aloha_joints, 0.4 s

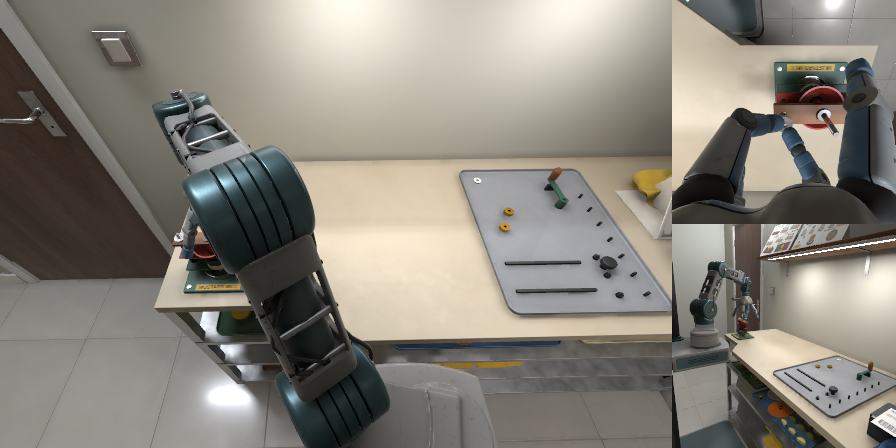R joints -75 45 23 87 1 70 -14, 462 370 184, 0 0 -100, 73 69 0, 3, tips 0 -13 157, 102 0 154, 0 10 157, -97 0 156. Torso joints 588. Base. Head -3 52. Camera 16 160 734, 62 -3 -78, -5 -100 0
[-1.317, 0.786, 0.397, 1.515, 0.012, 1.230, -0.238, 0.02, 0.000, -0.013, 0.157, 0.102, 0.000, 0.154, 0.000, 0.010, 0.157, -0.097, 0.000, 0.156, 0.588, 0.000, 0.000, 0.000, -0.050, 0.899]

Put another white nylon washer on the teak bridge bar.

[-1.319, 0.790, 0.398, 1.523, 0.005, 1.218, -0.235, 0.00, 0.000, -0.007, 0.154, 0.102, 0.000, 0.154, 0.000, 0.001, 0.152, -0.098, 0.000, 0.156, 0.588, 0.000, 0.000, 0.000, -0.049, 0.900]
